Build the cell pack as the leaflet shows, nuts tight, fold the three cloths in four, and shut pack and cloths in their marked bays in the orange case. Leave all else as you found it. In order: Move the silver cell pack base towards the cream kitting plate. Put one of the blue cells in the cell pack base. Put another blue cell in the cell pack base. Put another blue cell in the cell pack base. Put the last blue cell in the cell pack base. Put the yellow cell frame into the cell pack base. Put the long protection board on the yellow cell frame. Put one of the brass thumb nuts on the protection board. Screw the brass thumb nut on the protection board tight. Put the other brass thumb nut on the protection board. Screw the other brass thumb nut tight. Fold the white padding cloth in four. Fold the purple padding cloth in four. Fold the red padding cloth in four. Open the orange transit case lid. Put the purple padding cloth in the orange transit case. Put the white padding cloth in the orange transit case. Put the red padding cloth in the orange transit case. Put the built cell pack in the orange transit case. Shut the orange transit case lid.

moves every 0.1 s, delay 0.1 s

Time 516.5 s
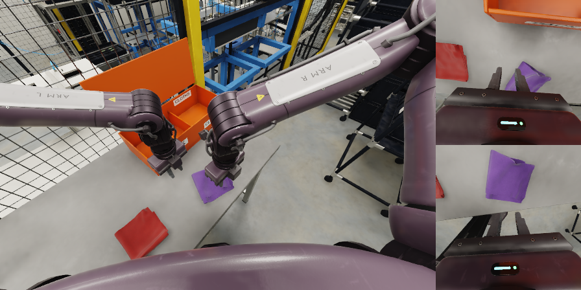C553 R506627307501600504573497568030e570521308 L467635321504600500569498573028e406531290 E494553

R480525494503511500500 L516517507501515497500
R481525495504511500500 L516517507501515497500
R481525495504511500500 L516517507500515497500
R481524494504510501500e475529507 L515516506500514497500
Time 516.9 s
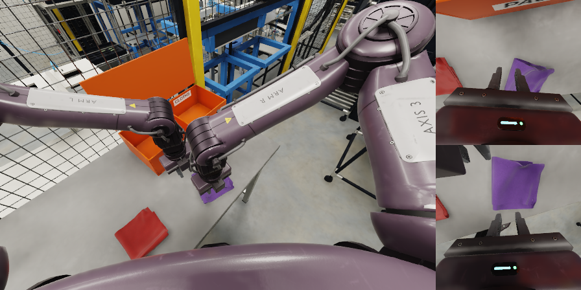C553 R498637305502600508583494556030e559527312 L474642324508600499582494557028e410535294 E494553

R482522495504509501500e487553510 L513513505501511497500
R485519496503508500500e498570509 L511510503501509498500e505505504
R491514497502506500500e502560503 L507505502500506499500e507503504
R496508498502504500500e502540499 L504502501e505501503
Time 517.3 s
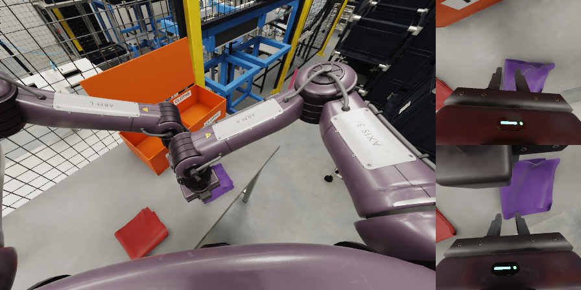C553 R490646303504599512590492543030e553554315 L479647326511599497590491542028e416538297 E494553

R498503498e501519499
hold
hold
hold
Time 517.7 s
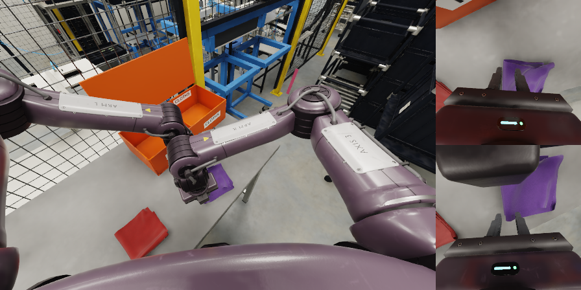C553 R489648303504599513590491542030e553559315 L479648326511599497590491542028e416538298 E494553

R501501499 L500501499
R501503499 L500503499
R500506499e498498500 L500506499
R500509499e496495500 L500509499
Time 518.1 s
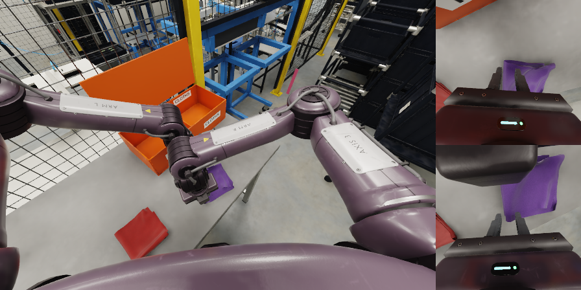C553 R489649303504599513590491542030e553559315 L479649326511599497590491542028e416539298 E494553

R500510499e497498500 L500510498
R501510499e498499500 L501510499
R501510499e497497500 L501510499
R500509499e496496500 L501509499
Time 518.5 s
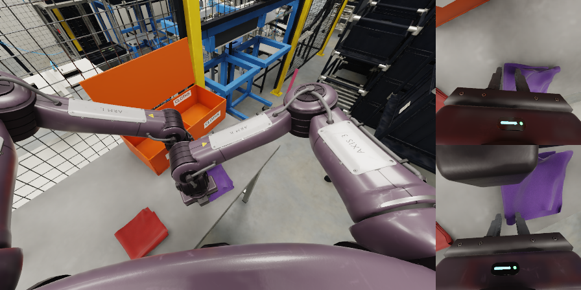C553 R489653303504599513590491542030e551558315 L479654326511599497590491542028e417541299 E494553

R500507499 L500507499
R501505499 L500505499
R501503498 L501503499
R501502499 L501502499
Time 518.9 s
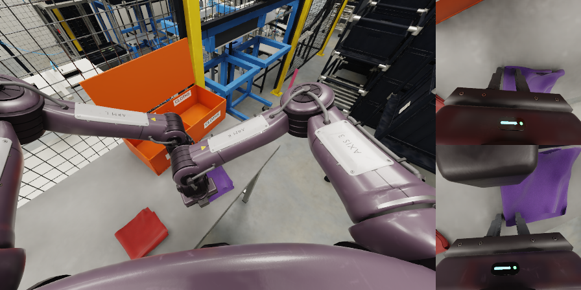C553 R489657303504599513590491542030e549558315 L479657326511599497590491542028e418544299 E494553

hold
R501501499
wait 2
R501501499500500500496 L501502499500501500497
R502501500500500501494
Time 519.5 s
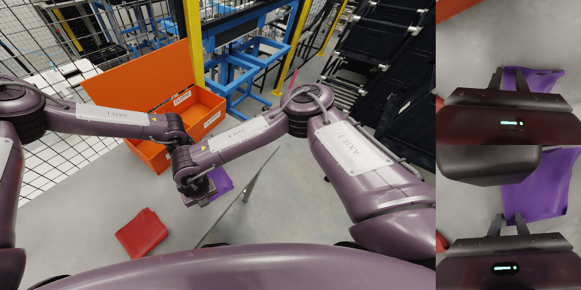C553 R489657304504599513590491542030e549558315 L479657327511599497590492542028e418544300 E494553

R502501500499500501500 L502501500500500500500
R503500500499500501500 L502501500499500501500
R502500499499500502500 L503501500
R502500500499500502496 L502501500500500502495
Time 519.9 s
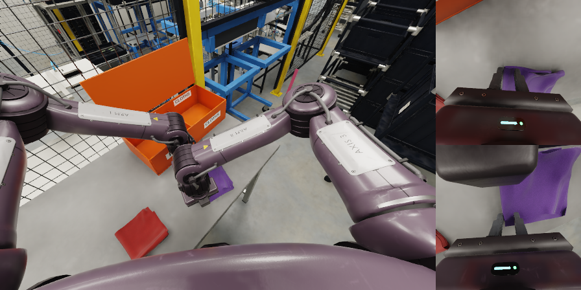C553 R490657304503599512590492542024e551558316 L479657327510599496591493542025e420544300 E494553

R502500500499500502500 L502501500500500502500
R502500499499500502497 L501500499499500502496
R502500499499500502500 L501501499499500502500
R502501500499500502497 L501501500499500503497
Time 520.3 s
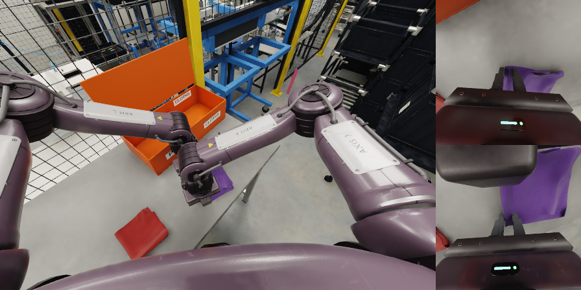C553 R490657304500599511591496542018e554558316 L479657327507600495591495542018e421544301 E494553

R502501500499500503500 L501501499499500503500
R502500499499500503497 L502501500499500502497
R502500500499500502500 L502501500499500503500
R502501500499500503497 L502501499499500503497
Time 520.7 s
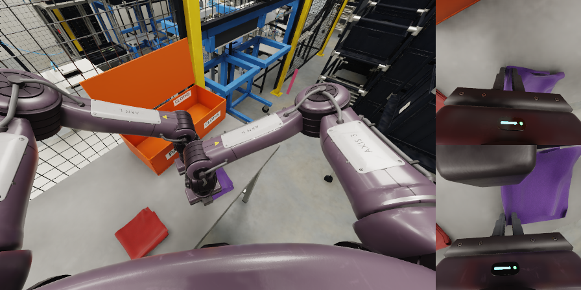C553 R490656304496599510591500542014e558558316 L480657327504600494591499542014e424544302 E494553

R502501500498500503500 L502501499498500503500
R503501500498500503495 L502501500498500503493
R503501500 L502501500499500502493
R503501500
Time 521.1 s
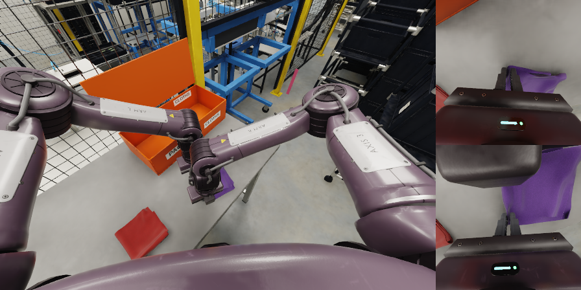C553 R491656304491599507591505542007e563559316 L481656327499600491591504542007e429543303 E494553

R503501500 L501503500
R503501500 L502503500
hold
R502501500
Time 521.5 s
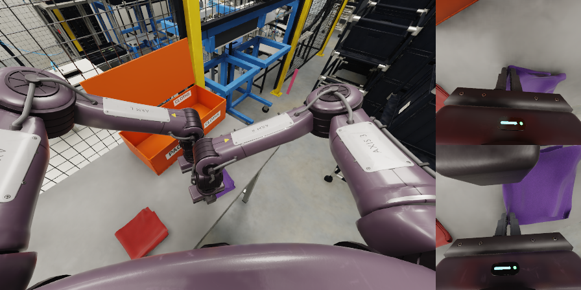C553 R492656305491599507591505542007e563559316 L481656328499600491591505542007e429544303 E494553

hold
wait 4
R502499500 L501501499
R502498500 L501499500
R502495500 L502496500
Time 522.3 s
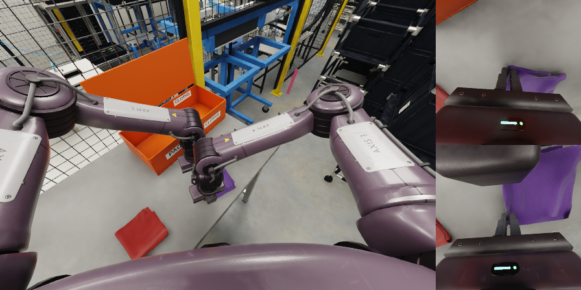C553 R492656305491599507590505542006e564558316 L481656328499600491591505542007e429544303 E494553

R503491500 L503493500501500500500
R504488500501500499500 L504489500501500499490
R504487501 L504486500
R503485501 L503485500500499500500
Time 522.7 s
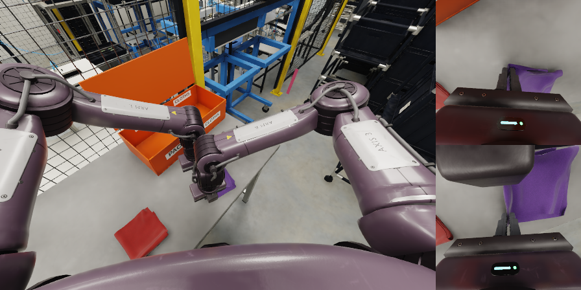C553 R493653305492599508591504542006e565556315 L482653328500600492591504542005e429542302 E494553

R503484501500499499500e503487501 L503483500501498500500
R505482501500498498500 L503481500501498499500
R505480501500498499500 L502480500500498499500
R504479501501497500500 L502478500500497499500
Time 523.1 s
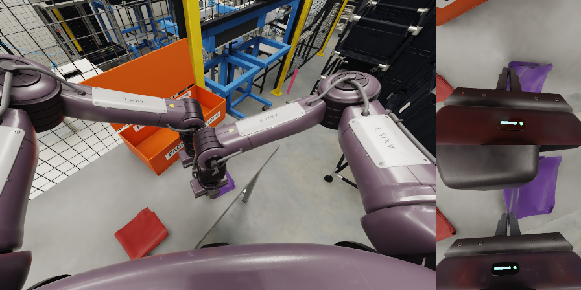C553 R495646306493599508590503544006e566551315 L484646328501600493590503544004e427538302 E494553

R505479501501497499500 L503478499500497499500
R505479501500497499500 L503478500500497500500e500488497
R504479501500497499500e504480497 L503479500500497500500e501487497
R504479502500497499500e502472496 L503478500
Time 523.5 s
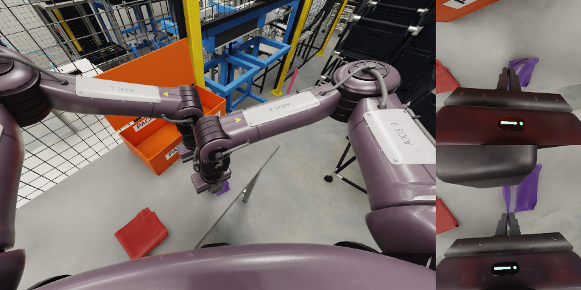C553 R497637307494599508588502547006e569546315 L485637329502600493588502548004e426533300 E494553

R504479501500498499500e504476496 L502478500500498499500
R505479501500498499500e505478495 L502478500500497499500
R504480502501497499500e505476494 L503479500501497499500
R504482501501497500500e505482494 L502483499500497500500
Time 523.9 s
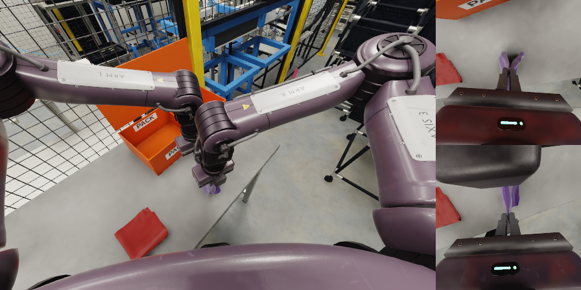C553 R499627308494599508586501551006e571535313 L486627329503600493586500551004e425528298 E494553

R503484500500498500500e506489496 L502485499500498500500
R503488500 L502490500
R502493500500499499500 L500495499500499500500
L500497499
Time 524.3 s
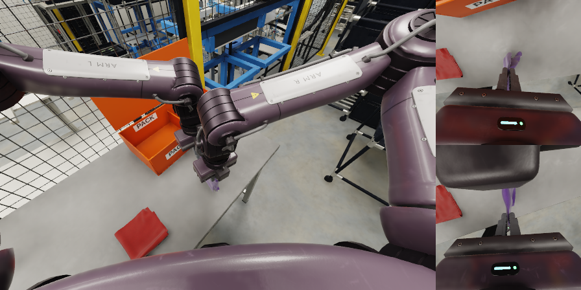C553 R500621309494599509585500553006e573529311 L487621330504600494584500553004e424525297 E494553

hold
hold
R500499499
hold
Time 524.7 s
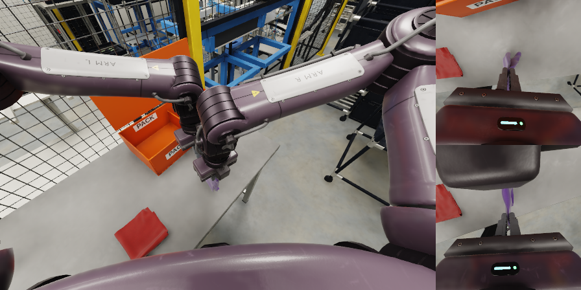C553 R500620309495600509584500554006e572528311 L487620330504600494584500554004e424525297 E494553

L500500499
hold
hold
hold
hold
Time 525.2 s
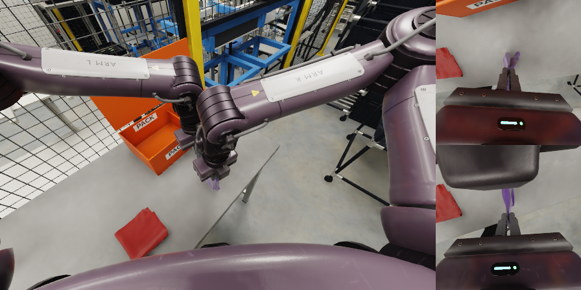C553 R500620309495600509584500554006e572528311 L487620330504600494584500554004e424525297 E494553

hold
hold
hold
hold
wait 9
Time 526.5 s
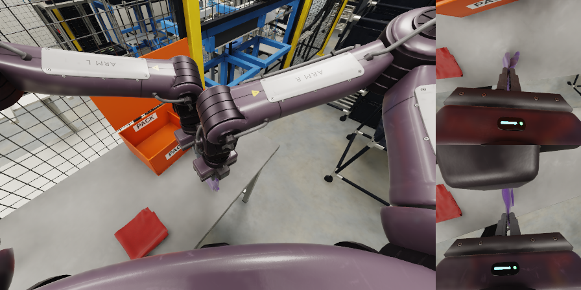C553 R500620309495600509584500554006e572528311 L487620330504600494584500554004e424525297 E494553

hold
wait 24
R502500499500498500500 L501499498500499500500
R504500499500496500500 L502499497500497500500
R507499499500494500500 L503499495500494500500
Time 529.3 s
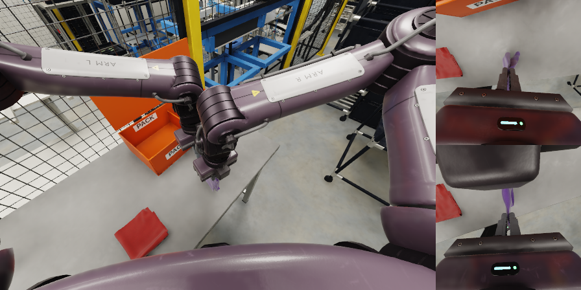C553 R500620309495600508584500555006e573528311 L487620330504600494584500555004e424525297 E494553

R510499499500492500500 L504499494500491500500
R513499499500489500500 L506499493500488500500
R514499500500487500500 L507499492500487500500
R515499500500487500500 L507499491500487500500
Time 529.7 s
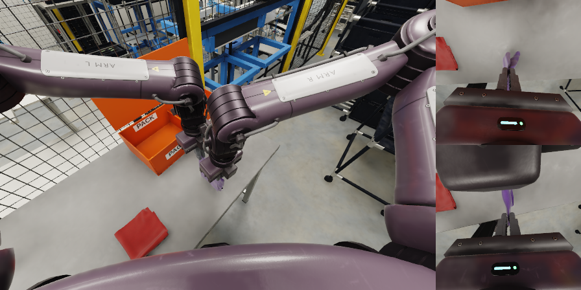C553 R505620309494600508576500565006e578528309 L489620328505600494576500565004e424526297 E494553

R515499500500487500500 L506500492500487500500
R514499500500486500500 L507500492500487500500
R514499500500487500500 L507499491500487500500
R514499500500487500500e514498492 L507499491500486500500
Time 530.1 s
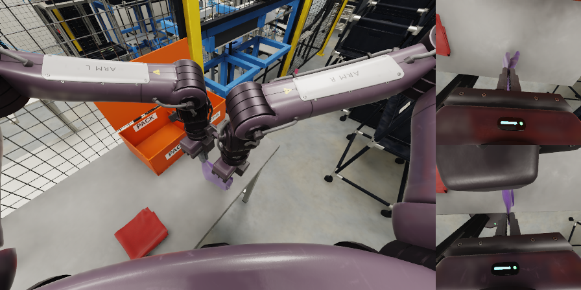C553 R511620309492600506561500579006e586528307 L492620324506600495561500579004e423528298 E494553

R513499500500487500500 L508499491500486500500
R512499501500487499500 L508500490500487500500
R513500501500487499500 L508499491500487499500
R513500501500487500500 L507500491500487499500
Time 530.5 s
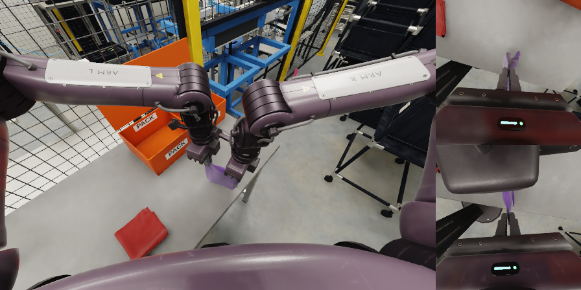C553 R517619310491600504544500590006e592528303 L495620321507600497544500590004e424530298 E494553

R512500501500487500500 L508500490500487500500
R512499501500487499500 L509499490500487500500e507499502
R512499501500487499500 L509499490500486500500e509495501
R511499501500487500500 L509499490500486500500e509492500
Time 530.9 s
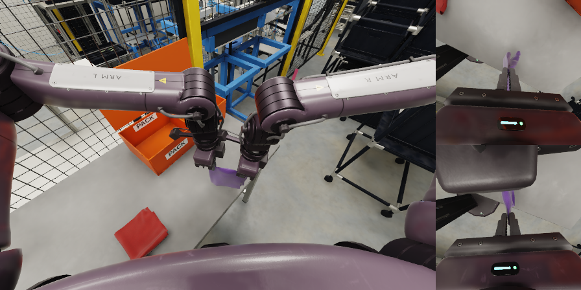C553 R523620311491600502522500598006e599528299 L500620317508600499522500598004e426530299 E494553

R510499501500487500500 L509499490500487500500e508496501
R510499501501487500500 L510499490500487499500e507501502
R510500502501487500500 L510500490500487499500
R510500502500486499500 L509500490500487500500
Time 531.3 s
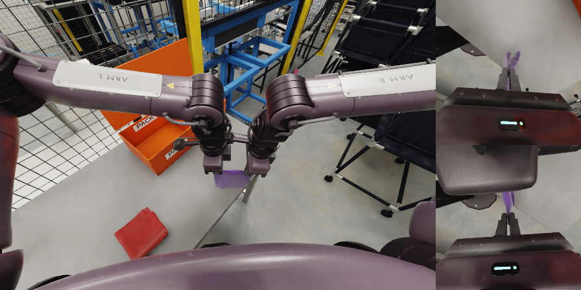C553 R528620312490600501502500600006e604529296 L504620313508600500501500600004e429529300 E494553

R510499502500487499500 L510499490500487500500
R509499501500487500500 L511499490500487500500
R508499501500487500500e504498495 L511499490500486500500e512497502
R508499501500487500500e503497496 L511499490500486499500e513491499
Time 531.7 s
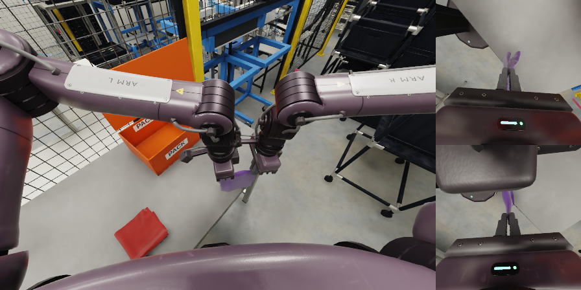C553 R533620313491600498481500598006e607529293 L509620309508600502481500598004e434530301 E494553

R508499501500487499500 L511499491500487499500e512494500
R507499500500488499500 L509500492500489500500
R506500501501490500500 L508500493500490500500
R504500501501493500500 L505500494500493500500
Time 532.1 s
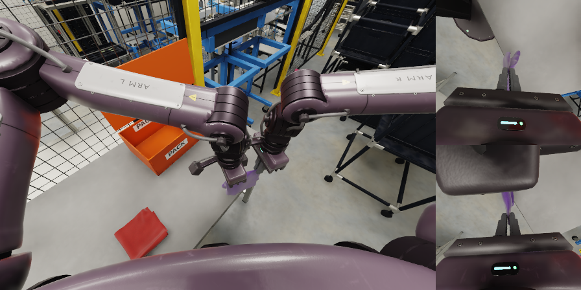C553 R536620314492600497463500593006e608529292 L514620305508600503463500593004e438529301 E494553

R502499499500496500500 L503499496500496500500
L501499497500498500500
R499499499
hold
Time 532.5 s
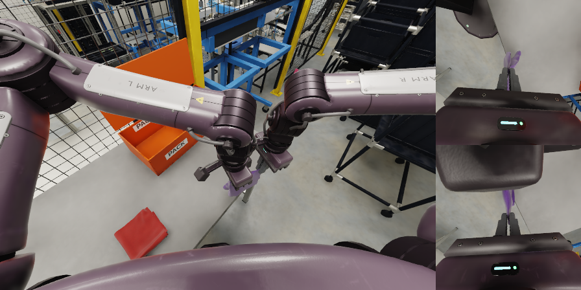C553 R537620314492600496458500591006e609529291 L515620304507600504458500591004e439529302 E494553

hold
hold
hold
hold
